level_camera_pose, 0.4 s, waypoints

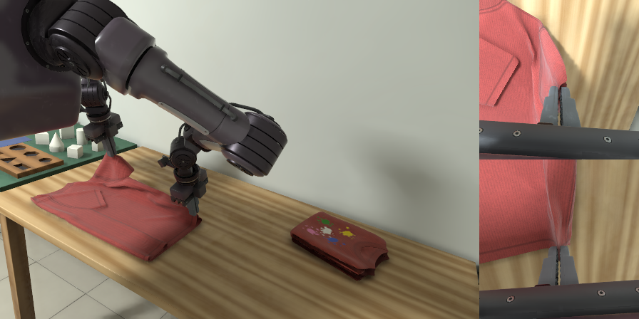R -72 523 886, 16 95 28, 46 -32 83, 3. L -370 447 1074, 16 95 27, 46 -31 83, 3. Base. Camera 581, 4 37 93, 99 -12 0
R482631472516595528546468583003 L407612518516595527546469583003 B500500500

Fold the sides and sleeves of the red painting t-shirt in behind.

R481630469519592534545461581006 L402611510519592533545462581006
